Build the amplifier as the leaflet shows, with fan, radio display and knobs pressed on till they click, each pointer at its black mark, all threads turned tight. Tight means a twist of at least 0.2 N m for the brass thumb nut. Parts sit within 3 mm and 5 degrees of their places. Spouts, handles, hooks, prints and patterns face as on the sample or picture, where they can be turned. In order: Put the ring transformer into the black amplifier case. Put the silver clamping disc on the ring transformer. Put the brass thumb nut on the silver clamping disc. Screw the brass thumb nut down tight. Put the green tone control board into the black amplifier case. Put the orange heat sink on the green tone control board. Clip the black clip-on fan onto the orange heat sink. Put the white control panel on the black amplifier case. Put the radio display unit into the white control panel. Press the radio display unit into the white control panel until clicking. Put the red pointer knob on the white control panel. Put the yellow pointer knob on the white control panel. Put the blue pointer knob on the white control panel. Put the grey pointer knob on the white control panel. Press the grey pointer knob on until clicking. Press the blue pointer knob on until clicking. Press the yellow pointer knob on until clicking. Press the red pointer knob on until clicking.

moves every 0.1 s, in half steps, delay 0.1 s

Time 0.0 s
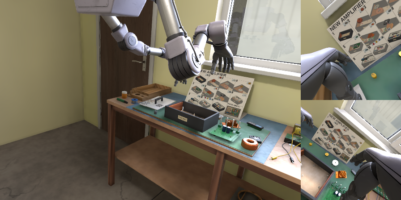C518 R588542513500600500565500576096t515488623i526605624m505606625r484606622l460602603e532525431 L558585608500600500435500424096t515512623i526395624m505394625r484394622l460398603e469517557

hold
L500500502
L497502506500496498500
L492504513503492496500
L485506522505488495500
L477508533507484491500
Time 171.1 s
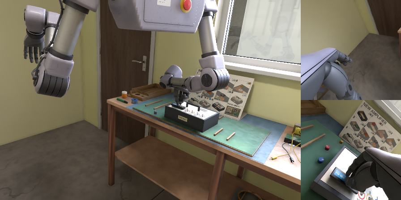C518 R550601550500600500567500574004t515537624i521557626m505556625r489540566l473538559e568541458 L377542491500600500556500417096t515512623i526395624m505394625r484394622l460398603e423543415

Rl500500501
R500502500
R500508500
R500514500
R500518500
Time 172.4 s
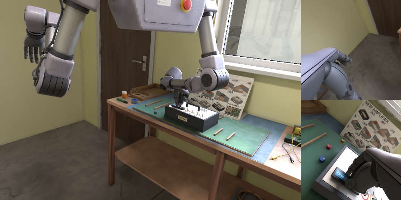C518 R549603551499600500567500575006t513535624i521556625m505557625r489540567l473538560e568541459 L377543491500600500556500417096t515512623i526395624m505394625r484394622l460398603e424543415

R501516494t502501500i500503500m500502500
R501506494t502494500i501509500m500508500
R501496494t502489500i501512500m500512500
R500484498t501487501i501511501m500511501l500500501
R501480508502494498500
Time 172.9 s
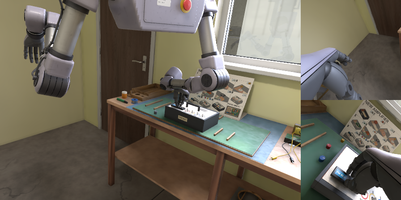C518 R549603550500600500567500575022t515529624i522566625m505566625r489540566l473538559e568541458 L377542491500600500556500417096t515512623i526395624m505394625r484394622l460398603e423543415

R499482520500486500500t500497500m500502500
R499488540500468500500
R496492562500452500500
R498496580500438500500
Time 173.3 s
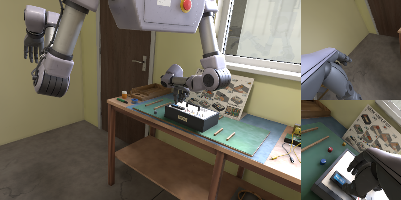C518 R549600556500600500554500584031t515524624i522570626m505570625r489540566l473538560e574541464 L377542491500600500556500417096t515512623i526395624m505394625r484394622l460398603e423543415

R496496590500432500500
R495498596500426500500
R493500596500426502500
R494508594500426502500
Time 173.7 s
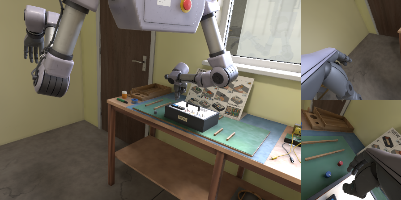C518 R548599574501600499508501600031t515524624i523570626m505570625r489540566l473538560e587537482 L377542491500600500556500417096t515512623i526395624m505394625r484394622l460398603e423543415

R496516592500428502500
R496534574502444500500
R497550554502460500500
R497552526500478502500
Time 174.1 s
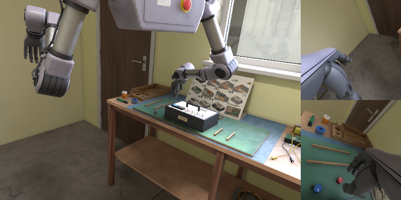C518 R548604591501600500463501593031t515524624i523570626m505570625r489540566l473538560e588536498 L377542491500600500556500417096t515512623i526395624m505394625r484394622l460398603e424543415

R499538510
R502520502502498500500
hold
hold
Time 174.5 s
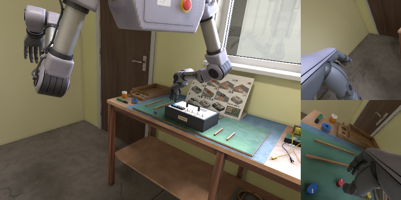C518 R547611593500600500457500590031t515524624i523570626m505570625r489540566l473538560e585537499 L377542491500600500556500417096t515512623i526395624m505394625r484394622l460398603e423543415

hold
R498514500
R498528500
R498546500
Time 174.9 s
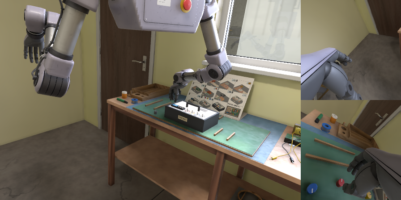C518 R547612593500600500457500590031t515524624i523570626m505570625r489540566l473538560e583538499 L377542491500600500556500417096t515512623i526395624m505394625r484394622l460398603e423543415

R500556500
R500550500
R500532500
R500514500
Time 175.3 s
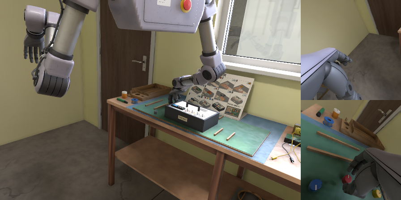C518 R547622593500600500457500590031t515524624i523570626m505570625r489540566l473538560e577540501 L377542491500600500556500417096t515512623i526395624m505394625r484394622l460398603e424543415

hold
hold
R500500500
Rt500502500i500498500m500498500
Rt500505500i499494500m500495500
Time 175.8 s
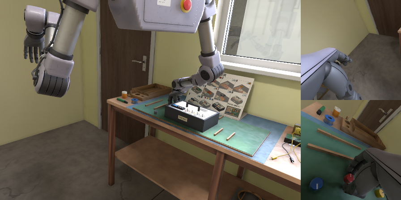C518 R547623593500600500457500590030t515524624i522569626m505569625r489540566l473538560e576540501 L377542491500600500556500417096t515512623i526395624m505394625r484394622l460398603e423543415

Rm500495500
Rt500504500i499494500m500495500
Rt500504500i499494500m500495500
Ri499494500m500495500
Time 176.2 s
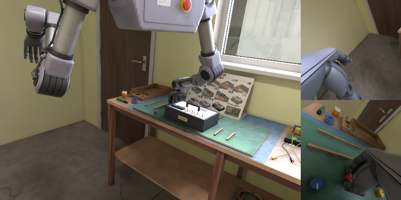C518 R547623593500600500457500590017t515530624i522562626m505562625r489540566l473538560e576540501 L377542491500600500556500417096t515512623i526395624m505394625r484394622l460398603e423543415

Rt500499500m500495500
Rt500501500m500499500
Rt500507499i500496499m500499499l500500499
Rt501513497i500495498m500497498r500500497l500500497
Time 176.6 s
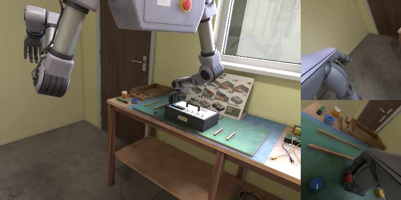C518 R547623593500600500457500590016t515529625i521559626m505560625r489540566l473538560e576540501 L377542491500600500556500417096t515512623i526395624m505394625r484394622l460398603e423543415

R500498500t502515495i499493497m500495497
R500488500t502514496r500500497l500500497
R500472500i499491497m500494498r500500497
R500446500l500500498
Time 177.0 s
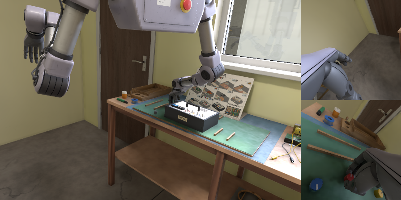C518 R547621593500600500457500590013t515531624i522559626m505560625r489540562l473538556e578540500 L377542491500600500556500417096t515512623i526395624m505394625r484394622l460398603e423543415

R502422498r500500497l500500498
R503408494498504500500
R504406484498512500500t501514496r500501497l500501498
R509418465500530500500
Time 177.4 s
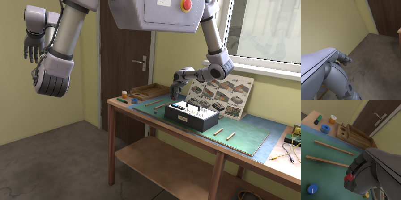C518 R547603592501600500461500592013t515531624i521559626m505559625r489540558l473538554e590534498 L377542491500600500556500417096t515512623i526395624m505394625r484394622l460398603e423543415

R516434442500546500500
R520464422500562502500r500501499l500501498
R521484414500572502500
R524498406500576500500
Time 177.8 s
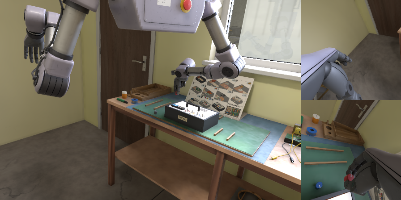C518 R551593578500600500500500600013t515531624i521559626m505559625r488542557l472540551e595532484 L377542491500600500556500417096t515512623i526395624m505394625r484394622l460398603e423543415

R524502406500576500500r500501499l500501499
R524504408498576500500
R524504408498576500500
R524504406498576498500
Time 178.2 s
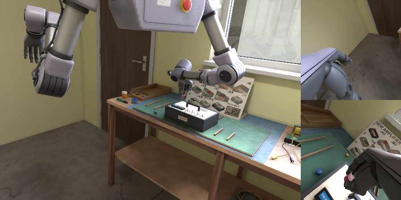C518 R556593559499600500552500585013t515531624i521559626m505559625r488543556l472540551e586536467 L377542491500600500556500417096t515512623i526395624m505394625r484394622l460398603e423543415

R524506408498574498500
R521512418498568500500
R517518430498558500500
R512524451498540498500
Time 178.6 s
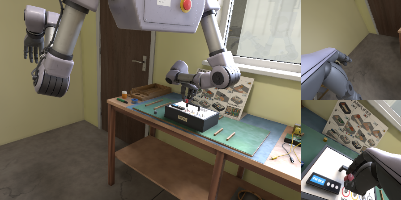C518 R561595542499600501586500551013t515531624i521559626m505559625r488543556l472540550e576537456 L377542491500600500556500417096t515512623i526395624m505394625r484394622l460398603e423543415

R506524472498520498500
R501516490498508500500
hold
R500502500
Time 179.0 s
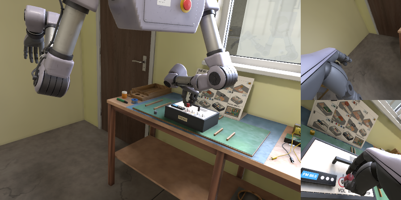C518 R562598538500600500590500543013t515531624i521559626m505559625r488543556l472540550e574538454 L377542491500600500556500417096t515512623i526395624m505394625r484394622l460398603e423543415

R500500500500500500500
R500502500
R500508500498498500500
R498514502498494498500
R500518502
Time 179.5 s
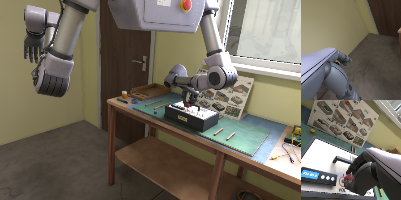C518 R562599538501600499589500545013t515531624i521559626m505559625r488543556l472540550e574538454 L377542491500600500556500417096t515512623i526395624m505394625r484394622l460398603e423543415

R498518500
R500516500
R500518500
R502520498
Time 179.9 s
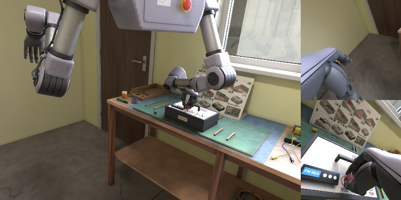C518 R562603538501600499589499545013t515531624i521559626m505559625r488543556l472540550e573538455 L377542491500600500556500417096t515512623i526395624m505394625r484394622l460398603e423543415

R502514500
hold
R500504500
hold
hold
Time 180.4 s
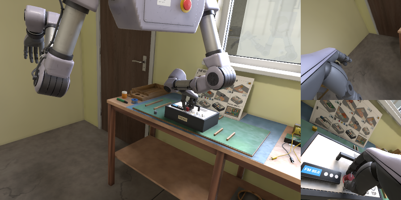C518 R562604539501600499589499545013t515531624i521559626m505559625r488543556l472540550e573538455 L377542491500600500556500417096t515512623i526395624m505394625r484394622l460398603e423543415

Rt501507498i500496499m500497499
Rt501500500i500499500m500499500
Rt500499500i500501500m500501500
hold
Rt500500499i500501500m500502500
Rt500499500i500501500m500502500
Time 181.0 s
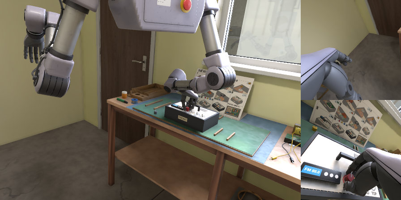C518 R562605539501600499589499545017t515529624i522560626m505561625r488543556l472540550e573538455 L377542491500600500556500417096t515512623i526395624m505394625r484394622l460398603e423543415

Rt500495500i501506500m500506500
Rt500493500i501512499m500508500r500498505l500499504
Rt500495500i501508499r500497506
Rt500499500i500503500r500498507l500499504
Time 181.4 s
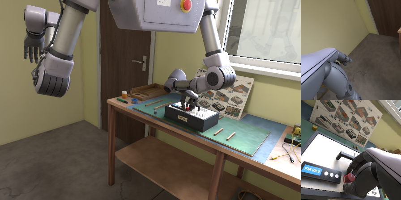C518 R562605539501600499589499545031t515523624i523570625m505568625r489541560l472540554e573538455 L377542491500600500556500417096t515512623i526395624m505394625r484394622l460398603e423543415

R500496500t500501500r500500505l500499504
R500492500r500500504l500499504
R500488500t500501500l500499503
R500486500l500499502
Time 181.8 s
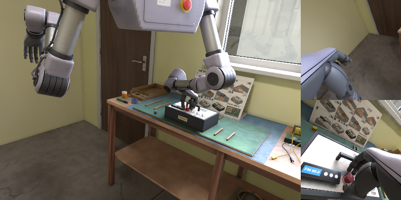C518 R562603539501600499589499545031t515524624i522569625m505569625r489540565l473538558e573538455 L377542491500600500556500417096t515512623i526395624m505394625r484394622l460398603e423543415

R500480500
R502472502
R504462519500498500500
R506450545
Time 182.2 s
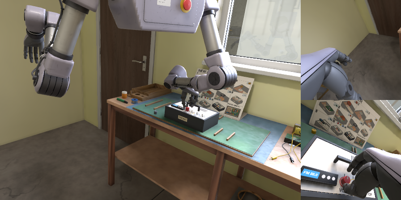C518 R562598540501600499589499546030t515524624i522569625m505569625r489540566l473538559e575538456 L377542491500600500556500417096t515512623i526395624m505394625r484394622l460398603e423543415

R508452576500496500500
R513468601500494500500
R515486615500492500500
R516494621500492500500
